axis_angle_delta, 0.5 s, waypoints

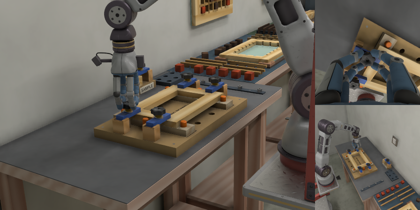R 762 208 74, -1 0 -100, 46 -89 0, 15, tips 19 -16 146, 18 15 146, -18 16 146, -18 -15 146. Base. Camera -60 1215 531, 55 -77 -34, -82 -57 -5

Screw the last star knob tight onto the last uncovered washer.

position: 0.0 0.0 0.1; rotation: 0.00 0.00 -1.00 67.4; gripper: 0.0; thumb: 0.0 0.9 -0.3; index: 0.0 -1.4 -0.5; middle: 0.0 -1.5 -0.6; ring: 0.0 1.6 -0.6
base: 0.0 0.0 0.0
